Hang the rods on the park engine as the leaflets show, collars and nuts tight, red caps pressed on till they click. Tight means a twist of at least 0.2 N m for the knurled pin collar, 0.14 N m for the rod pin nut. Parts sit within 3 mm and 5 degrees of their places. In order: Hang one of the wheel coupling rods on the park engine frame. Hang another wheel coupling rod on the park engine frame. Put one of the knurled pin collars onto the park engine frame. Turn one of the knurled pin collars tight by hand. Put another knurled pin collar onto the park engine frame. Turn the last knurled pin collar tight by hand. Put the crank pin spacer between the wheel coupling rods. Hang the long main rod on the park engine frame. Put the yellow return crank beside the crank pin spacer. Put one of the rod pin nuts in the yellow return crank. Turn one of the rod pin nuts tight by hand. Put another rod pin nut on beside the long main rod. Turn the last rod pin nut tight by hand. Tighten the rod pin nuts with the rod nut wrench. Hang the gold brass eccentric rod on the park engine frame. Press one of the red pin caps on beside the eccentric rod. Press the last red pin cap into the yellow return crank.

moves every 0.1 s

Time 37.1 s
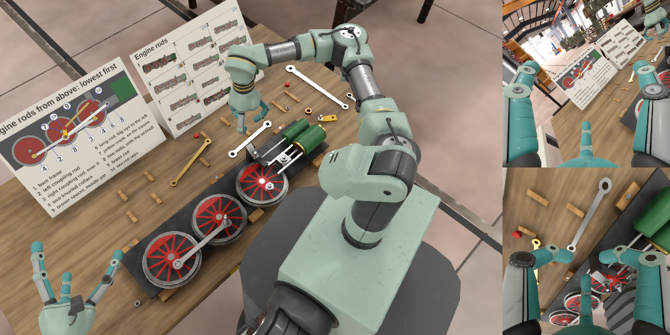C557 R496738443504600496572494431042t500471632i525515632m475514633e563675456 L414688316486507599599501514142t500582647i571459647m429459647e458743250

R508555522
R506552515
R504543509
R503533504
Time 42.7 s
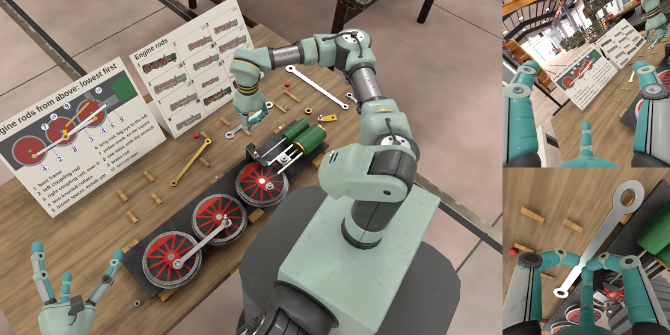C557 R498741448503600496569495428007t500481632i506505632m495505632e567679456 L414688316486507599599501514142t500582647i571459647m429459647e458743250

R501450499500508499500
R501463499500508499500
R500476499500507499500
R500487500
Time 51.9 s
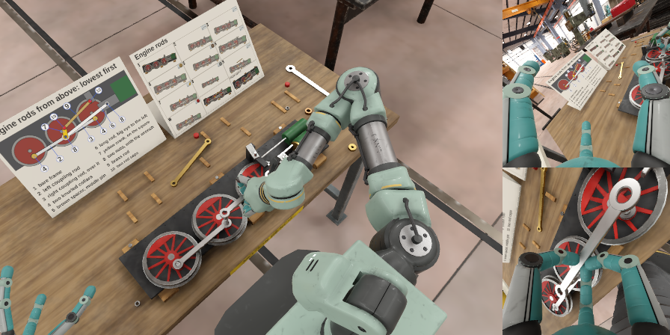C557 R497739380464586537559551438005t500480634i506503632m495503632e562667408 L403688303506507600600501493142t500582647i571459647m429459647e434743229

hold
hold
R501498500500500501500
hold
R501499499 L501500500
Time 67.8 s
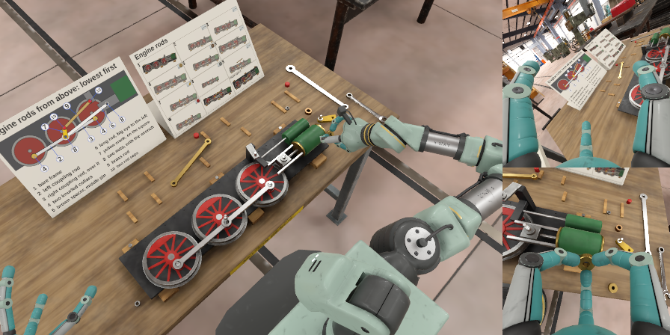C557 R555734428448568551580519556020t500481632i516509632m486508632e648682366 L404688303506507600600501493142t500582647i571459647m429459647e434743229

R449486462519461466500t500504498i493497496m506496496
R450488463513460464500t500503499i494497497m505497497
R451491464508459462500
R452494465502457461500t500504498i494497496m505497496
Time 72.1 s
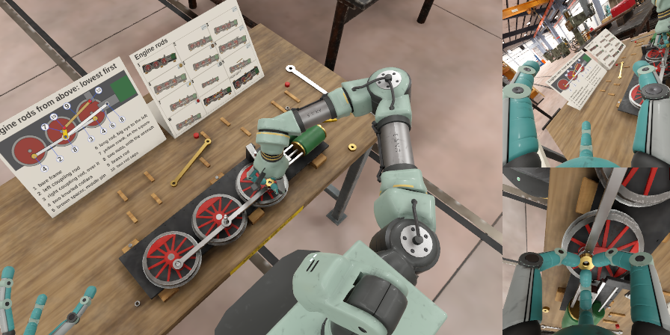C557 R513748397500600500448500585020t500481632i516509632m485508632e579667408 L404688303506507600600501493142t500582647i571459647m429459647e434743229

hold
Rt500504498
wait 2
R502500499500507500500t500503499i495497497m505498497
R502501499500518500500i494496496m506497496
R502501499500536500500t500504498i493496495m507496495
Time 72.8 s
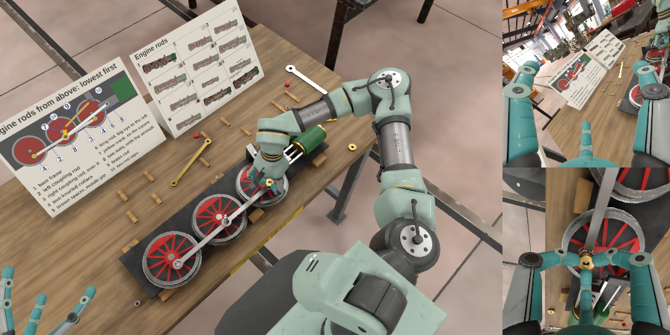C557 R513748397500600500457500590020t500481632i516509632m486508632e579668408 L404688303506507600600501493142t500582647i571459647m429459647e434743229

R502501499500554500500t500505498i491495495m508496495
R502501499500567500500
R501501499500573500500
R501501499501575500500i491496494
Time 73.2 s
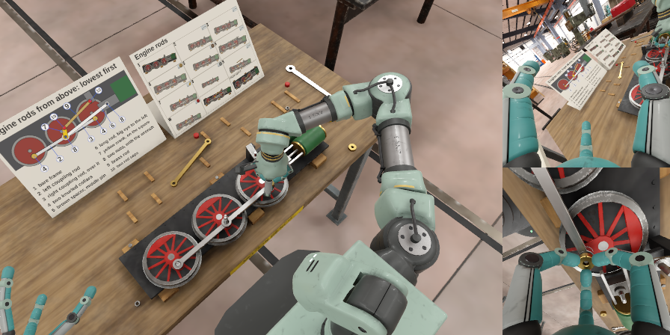C557 R513748396500600500528500596020t500481632i516508632m486508632e580671408 L404688303506507600600501493142t500582647i571459647m429459647e434743229

R501501499500576500500
R501501499500577500500
R501501499500577500500
R501501499500577500500
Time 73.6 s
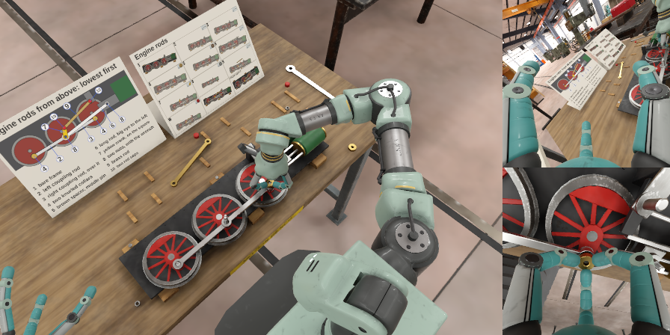C557 R513748396500600500591500542020t500481632i516509632m486508632e581676408 L404688303506507600600501493142t500582647i571459647m429459647e434743229

R501501500500577500500
R501501500500577500500
R501501500500577500500
R501501500500577500500
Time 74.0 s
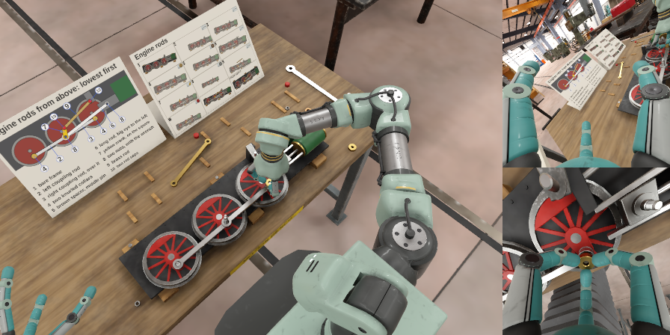C557 R513748396500600500591500459020t500481632i516509632m486508632e582681408 L403688303506507600600501493142t500582647i571459647m429459647e434743229

R501501500500577500500
R501501500500577500500
R501501500500577500500
R501501500499577500500e499514498
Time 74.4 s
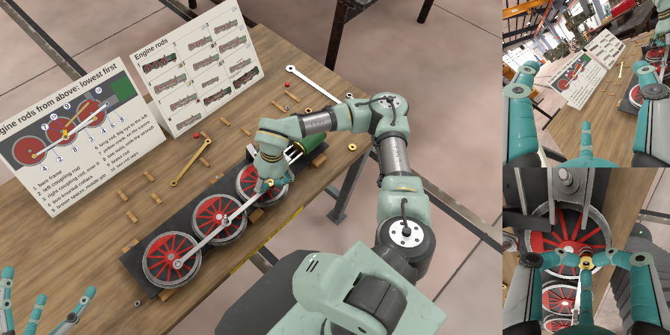C557 R513748396500600500529500404020t500481632i516509632m486508632e582686407 L403688303506507600600501493142t500582647i571459647m429459647e434743229

R502501500499577500500
R502501500499577500500
R502501500500577500500t500504499m507495495
R502501500500561500500t500502500i496498498m504498498
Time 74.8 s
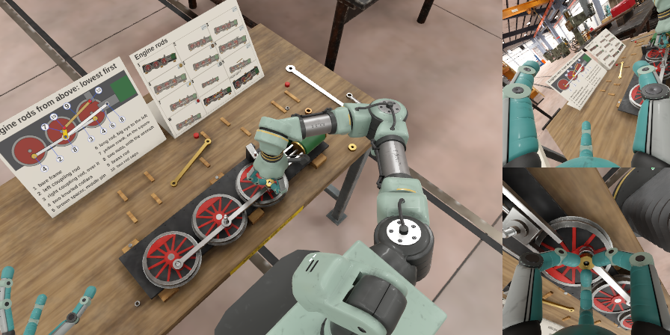C557 R513748396499600500447500415020t500482632i516509632m486508632e583691406 L403688303506507600600501493142t500582647i571459647m429459647e434743229

R502501499500536500500t500499500i500499500m500499500
R502501499499508500500t500498500i502501500m499501500
R502501499499486500500t500496500i503502500m497501500
R502501500500466500500t500496500i504502500m497502500
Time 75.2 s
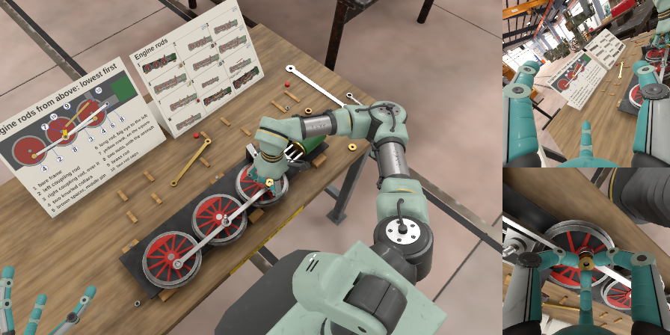C557 R513749396499600500435499424023t500480632i517509632m484509632e583693406 L404688303506507600600501493142t500582647i571459647m429459647e434743229

R502500499500449500500
R501499499500436500500t500499500i501501500m498502500
R501498499500430500500
R501498499500428500500
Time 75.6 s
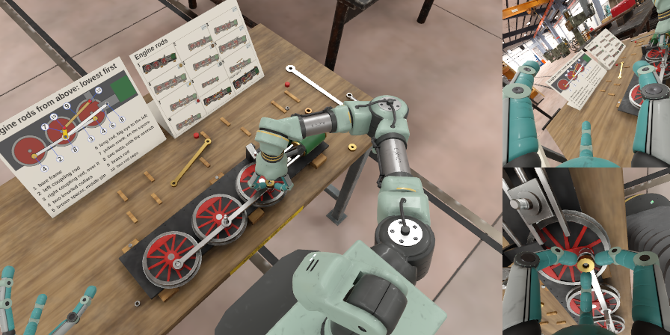C557 R513749396500600499504499400029t500477632i520511632m481511632e583689407 L404688303506507600600501493142t500582647i571459647m429459647e434743229

R501498500500427500500m498501500
R500499500500426500500i500500501
R500499500500426500500t500499501m499501501
R500499499500426500500
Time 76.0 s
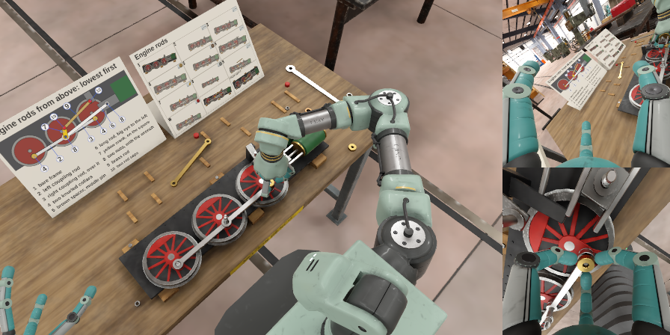C557 R513749396501600499576499435030t500477632i520511633m480512632e582684408 L404688303506507600600501493142t500582647i571459647m429459647e434743229

R501499499500427500500
R501499499500427500500i500501500
R501498499500426501500
R501498499500426501500
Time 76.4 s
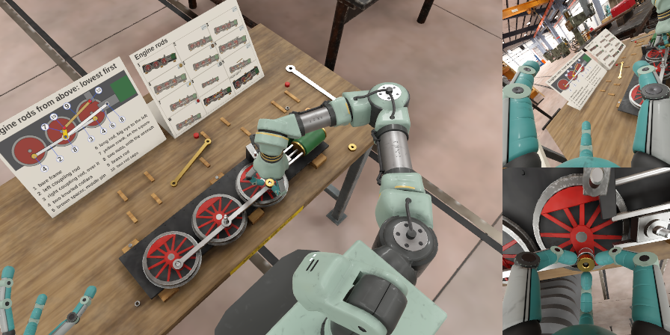C557 R513749396501600500599499513031t500476633i520512633m480512633e581679408 L404688303506507600600501493142t500582647i571459647m429459647e434743229

R501499499500426500500
R501499500500427500500
R501499499500427500500
R501498500500426500500
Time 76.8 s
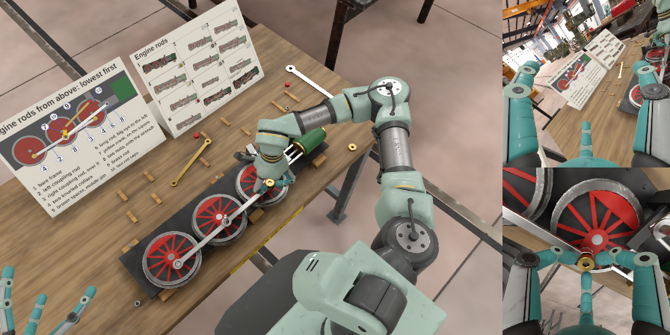C557 R513749396500600500558500582031t500476633i520512633m480512633e581675408 L404688303506507600600501493142t500582647i571459647m429459647e434743229

R501499499500426500500
R501499500500426500500
R501499499500427500500t500501500i499499500m501499500
R501499499500438500500t500505500i496497500m504497500
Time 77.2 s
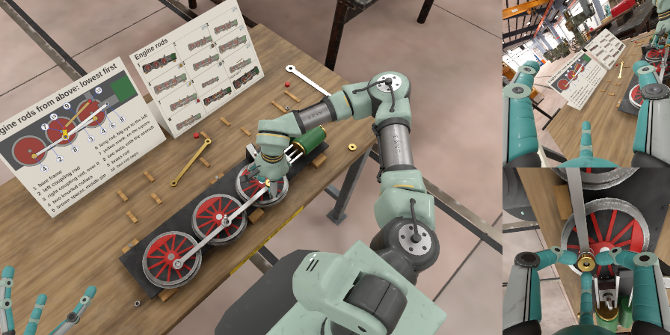C557 R513749396500600500479500598030t500477633i520512633m480512633e580671408 L404688303506507600600501493142t500582647i571459647m429459647e434743229

R501498499500455500500e496489500
R501498499500474500500t500505500i496497500m505497500
Rt500504500i500499500m505497500
R501499499m501500500
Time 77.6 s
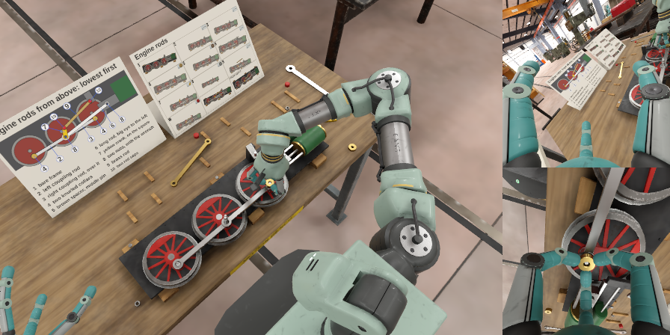C557 R513749396500600500450500587022t500482633i517510633m484509634e579668408 L404688303506507600600501493142t500582647i571459647m429459647e434743229

Rt500500498i496497497m503499497
Rt500502497i492495495m507497495
Rt500503497
R501499499500503500500t500503498
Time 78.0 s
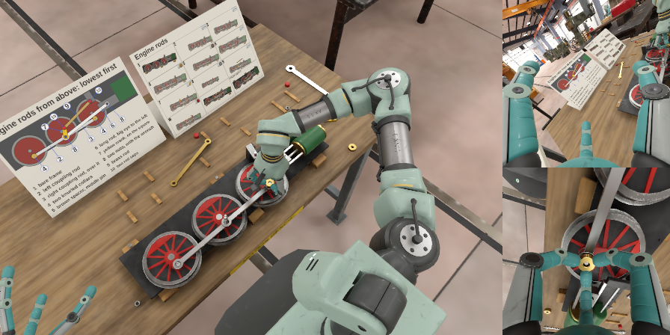C557 R513749396500600500450500587020t500482632i516510632m484509632e579668408 L403688303506507600600501493142t500582647i571459647m429459647e434743229

R501498499500513500500t500503498m507496496
R501498499500526500500
R501499499500545500500t500504498i492495495m508496495
R501499499500560500500i491495495m508495495
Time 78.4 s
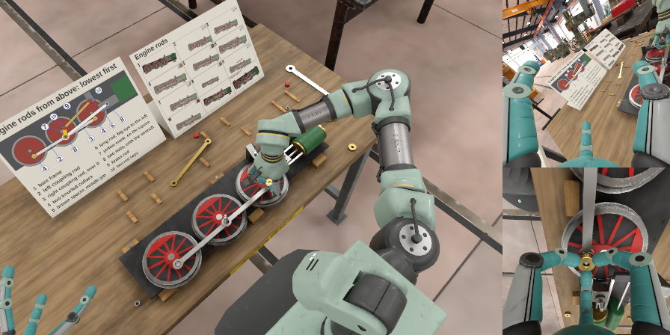C557 R513749396500600500481500598020t500482632i516509632m485509632e579669408 L404688303506507600600501493142t500582647i571459647m429459647e434743228

R501499499500570500500i490495494
R501499499500573500500
R500499499500575500500t500505497
R500499499501575500500
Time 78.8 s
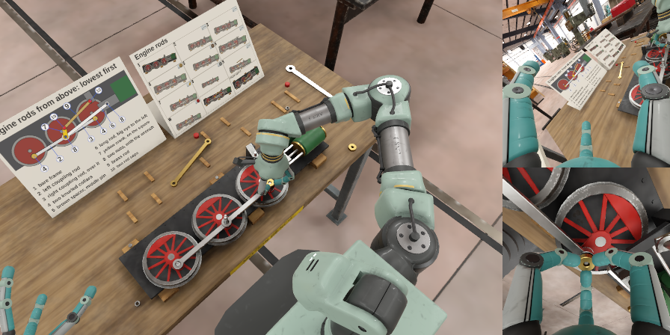C557 R513749396500600500559500581020t500482632i516509632m485508632e581674408 L404688303506507600600501493142t500582647i571459647m429459647e434743228

R501499500501576500500
R501499500501575500500
R501499500500576500500
R501499500500575500500
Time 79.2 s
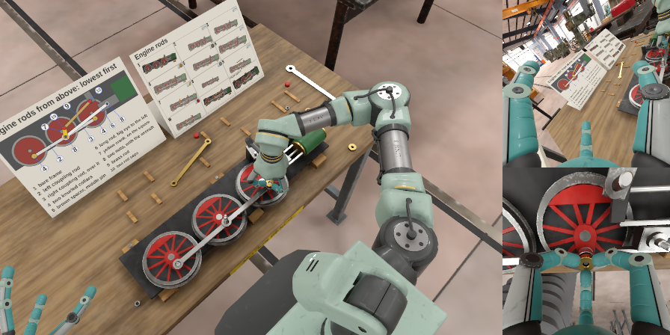C557 R513749396501600500600499510020t500482632i516509632m485508632e581678408 L404688303506507600600501493142t500582647i571459647m429459647e434743228

R501499500500576500500
R501499500500575500500
R501499500500576500500
R501499500500575500500e501511499
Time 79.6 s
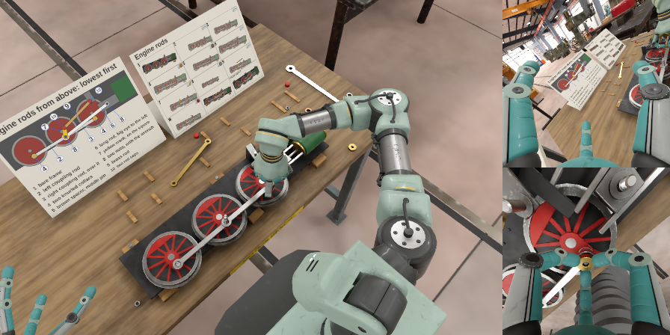C557 R513749396500600499573499432020t500482632i515509632m484508632e582683408 L403688303506507600600501493142t500582647i571459647m429459647e434743228

R501499500500576500500
R501499500500575500500
R501499500500575500500
R502499500500575500500
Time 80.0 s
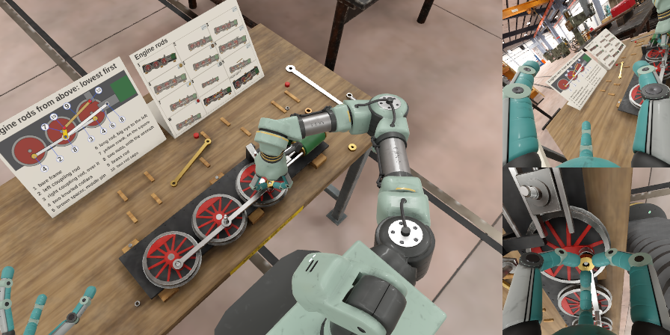C557 R513749396500600499497499400020t500482632i515509632m484508632e583687407 L403688303506507600600501493142t500582647i571459647m429459647e434743229

R502499500500576500500
R502499500500570500500t500503498i494497496m506497496
R502499500500548500500t500501500i498499499m502499499
R502499500500521500500t500499500i501500500m499500500
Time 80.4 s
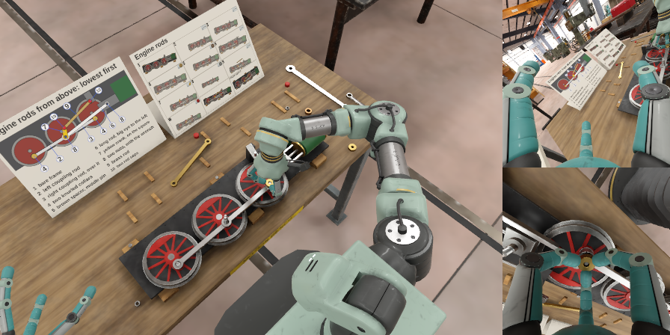C557 R513749396500600500433500425021t500482632i516510633m484509633e583692406 L403688303506507600600501493142t500582647i571459647m429459647e434743229

R502499499500495500500t500497500i502501500m498501500
R502499499500476500500t500496500i503502500m497501500
R501499499500457500500t500496500
R501499499500442500500i502501500
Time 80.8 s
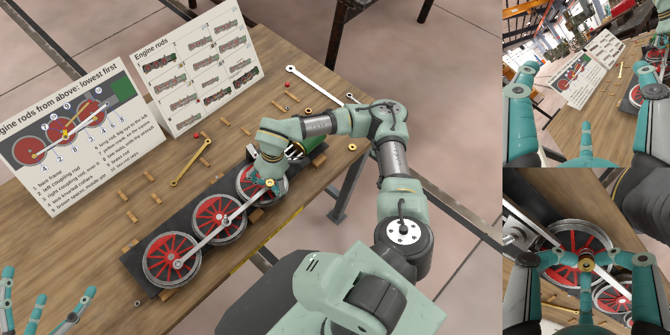C557 R513749396500600500457500410028t500478632i519511633m481510633e583691406 L404688303506507600600501493142t500582647i571459647m429459647e434743229

R501499499500432500500i502501500m498501500
R501499499500428500500m499501500
R500499500500427500500t500499501
R500498500500426500500m500501500
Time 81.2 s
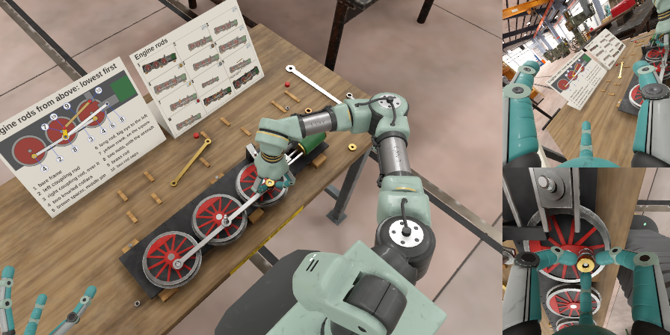C557 R513749396500600500535500406031t500477632i520512633m480511633e583687407 L404688303506507600600501493142t500582647i571459647m429459647e434743229

R500498499500426500500
R501498499500426500500
R501499499500427500500
R501499499500427500500
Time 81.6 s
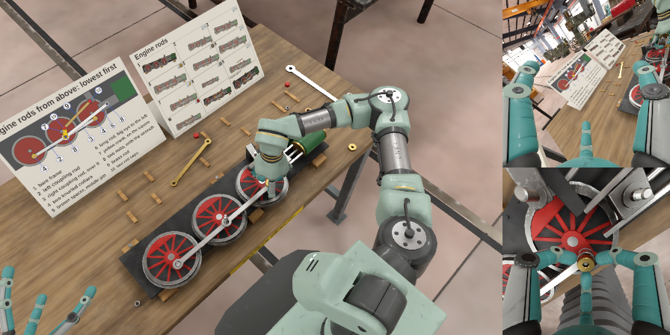C557 R513749396501600500593499463031t500476633i520512633m480512633e582682408 L404688303506507600600501493142t500582647i571459647m429459647e434743229

R501499499500427500500
R501499499500426500500
R501499499500426500500
R501499500500426500500
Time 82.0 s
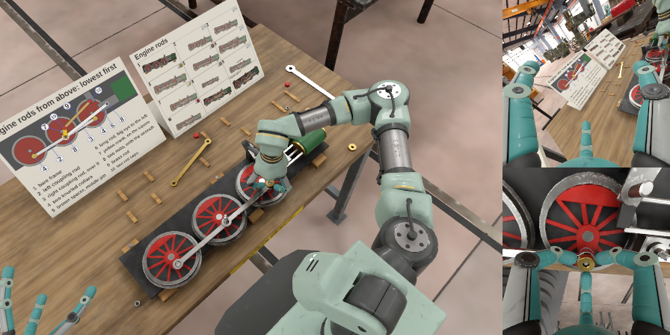C557 R513749396501600500594499534031t500476633i520512633m480512633e581677408 L404688303506507600600501493142t500582647i571459647m429459647e434743229

R501498500500426500500
R501498500500426500500
R501499499500427500500
R501499499500427500500
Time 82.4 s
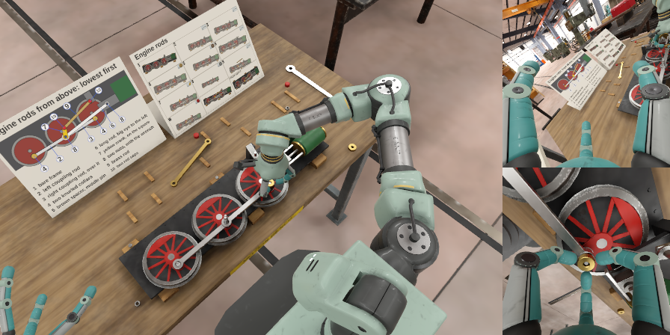C557 R513749396500600501529499596031t500476633i520512633m480512633e580673408 L404688303506507600600501493142t500582647i571459647m429459647e434743229

R501499499500427500500
R501498499500430500500t500506500i496497500m505497500
R500498500500446500500
R500499500500465500500i496497500
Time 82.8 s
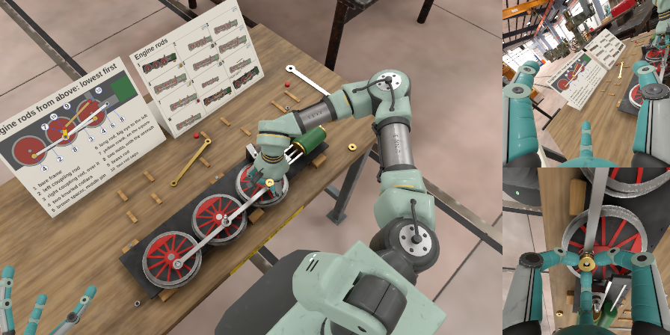C557 R513749396500600501458499591023t500481633i518510633m483509633e580669408 L404688303506507600600501493142t500582647i571459647m429459647e434743229

R501499500500482500500t500504500i495497500m505497500
Rt500500499i498499499m502499499
Rt500502497i495497496m506497496
Rt500505496i492495494m509496494
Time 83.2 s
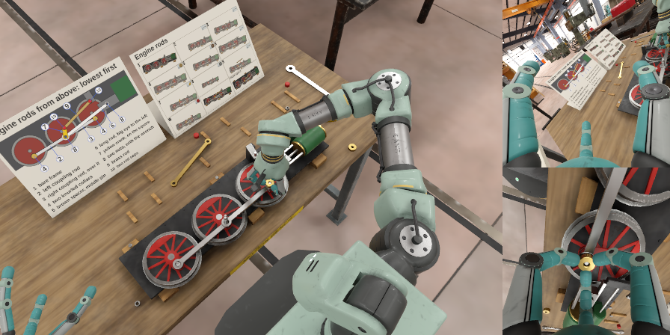C557 R513749396500600501449499586022t500481633i517510633m484508633e579669408 L404688303506507600600501493142t500582647i571459647m429459647e434743229

Ri492495494m509496494
hold
R501499499500507500500
R501499499500519500500e496500500
R501499499500536500500
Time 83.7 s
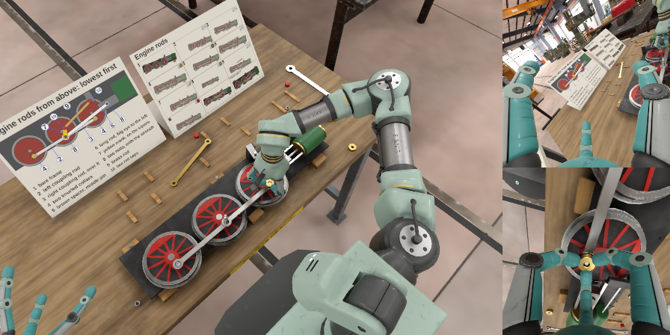C557 R513749396500600501455499589020t500482632i517509632m485508632e579669408 L404688303506507600600501493142t500582647i571459647m429459647e434743229

R501499499500554500500
R501499499500566500500
R501499499500572500500
R501499500500575500500i491496494
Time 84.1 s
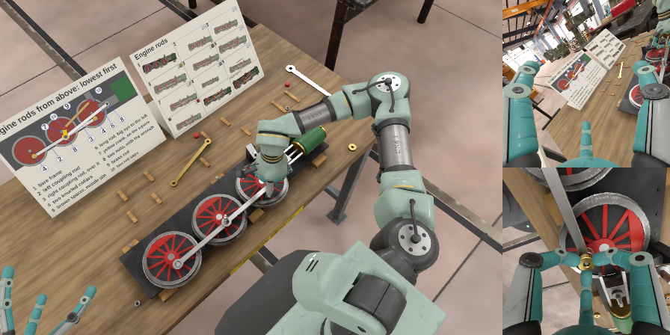C557 R513749396500600500519499598020t500482632i517508632m486508632e580671408 L404688303506507600600501493142t500582647i571459647m429459647e434743229

R501499500500575500500
R501499500500576500500
R501499500500576500500
R501499500500576500500
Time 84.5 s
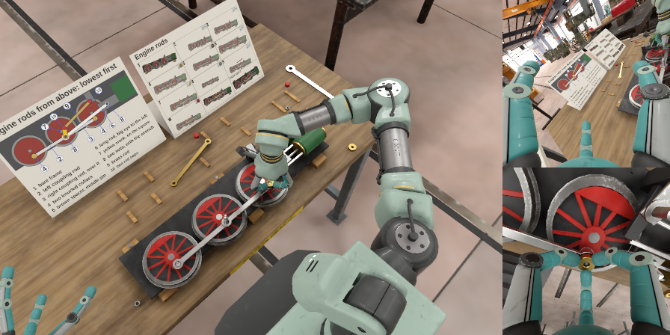C557 R513749396501600500586499550020t500482632i517508632m486508632e581676408 L403688303506507600600501493142t500582647i571459647m429459647e434743229

R501499500501576500500
R501499500501576500500
R501499500501576500500
R501499500500575500500i491497495m507495495
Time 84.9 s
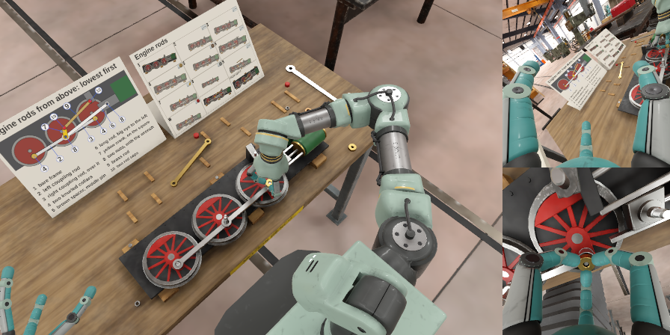C557 R513749396501600500598499478020t500482632i517508632m485508632e582681408 L403688303506507600600501493142t500582647i571459647m429459647e434743229

R502499500500575500500
R502499500500576500500
R502499500500576500500
R501499500500576500500
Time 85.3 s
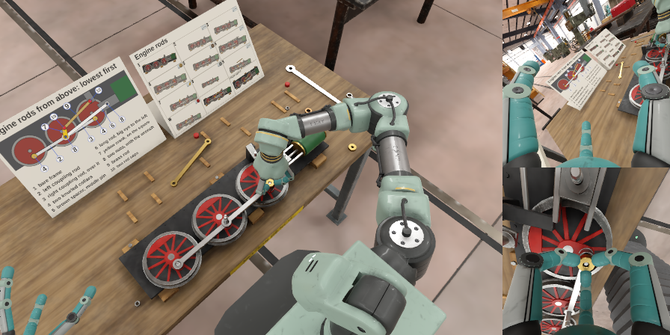C557 R513749396500600499538499408020t500482632i516508632m485508632e582686407 L403688303506507600600501493142t500582647i571459647m429459647e434743229

R501499500500576500500
R501499500500576500500
R502499499500575500500e500514497
R502499499500559500500t500502499i496498498m504497498
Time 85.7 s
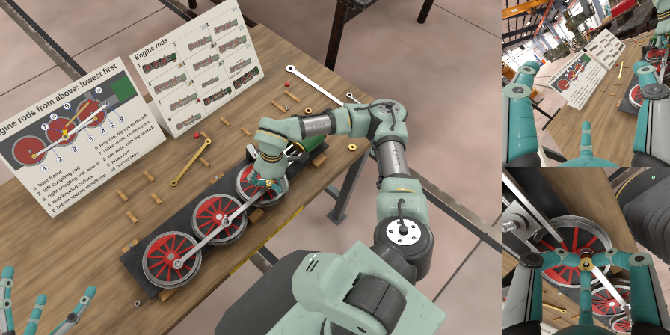C557 R513749396500600499455499411020t500482632i516509632m485508632e583692406 L404688303506507600600501493142t500582647i571459647m429459647e434743229

Rt500499500i500499500m500499500
R501499499500507500500t500498500i502501500m499501500
R501499499500486500500t500497500i503502500m498501500
R501499500500466500500t500496500i503502499m497502499
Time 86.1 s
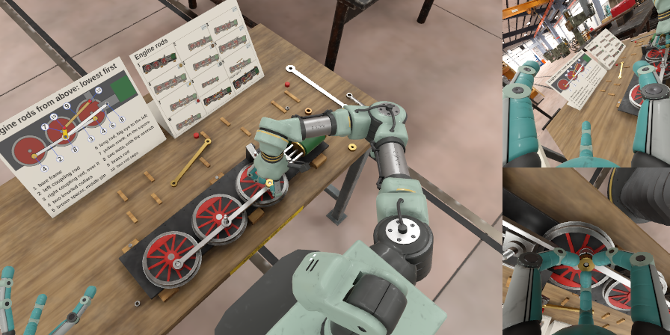C557 R513749396500600499436500423024t500480632i517509632m483509633e583693406 L404688303506507600600501493142t500582647i571459647m429459647e434743229

R501499500500449500500
R501499499500436500500
R501499499500430500500i501501500m498501500
R501499499500427500500m499501500
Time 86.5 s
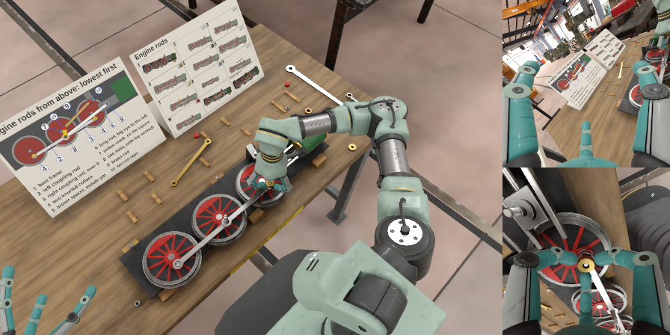C557 R513749396500600499494499400029t500477632i520511632m480511632e583688407 L404688303506507600600501493142t500582647i571459647m429459647e434743229

R501499499500426501500i501501501
R500499500500426501500
R501498499500426500500t500500501
R501498500500427500500
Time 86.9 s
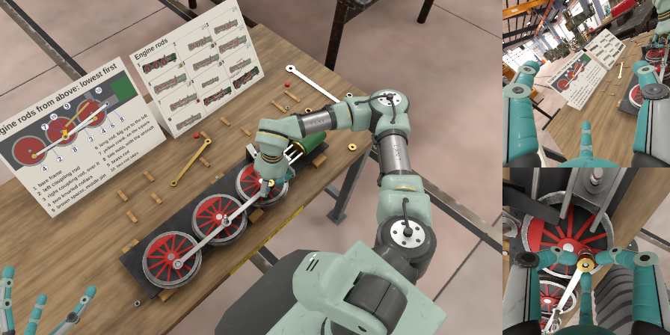C557 R513749396500600500570500428031t500477632i520512633m480511632e582684408 L404688303506507600600501493142t500582647i571459647m429459647e434743229

R501499499500427500500
R500499499500427500500
R500499499500426500500
R501498499500426500500
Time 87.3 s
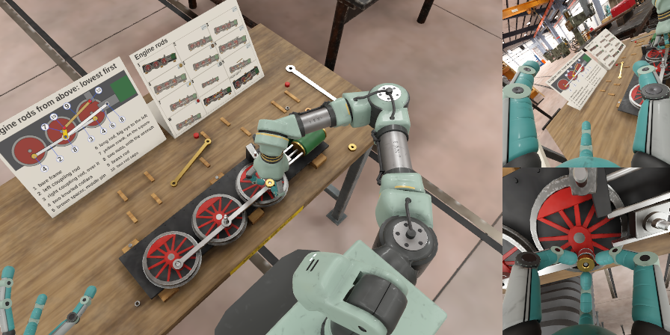C557 R513749396501600500600499503031t500477633i520512633m480511632e581679408 L404688303506507600600501493142t500582647i571459647m429459647e434743229

R501498499500426500500
R501499500500426500500
R501499500500427500500
R501499500500427500500
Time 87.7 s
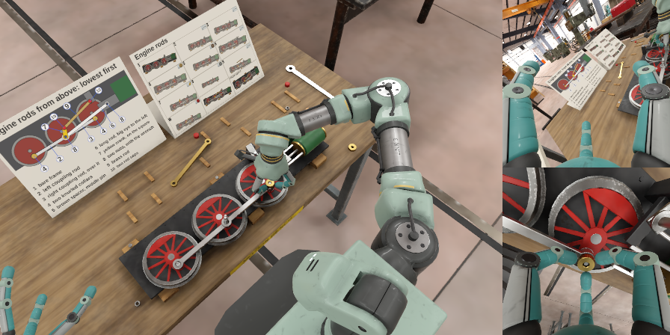C557 R513749396501600501565499576031t500477633i520512633m480511632e580675408 L404688303506507600600501493142t500582647i571459647m429459647e434743229

R501499499500427500500
R501498499500426500500
R501498499500426500500t500501500i499500500
R501499499500438500500t500505500i496498500m504498500e496486500
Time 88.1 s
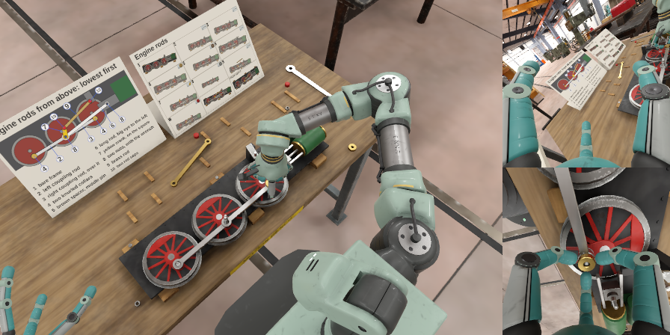C557 R513749396500600501488499599031t500477633i520512633m480511632e580671408 L404688303506507600600501493142t500582647i571459647m429459647e434743229

R500499500500455500500
R501499500500474500500t500505500i496497500m504498500
Rt500504500i496497500m504498500
Rt500499500i500499500m504498500
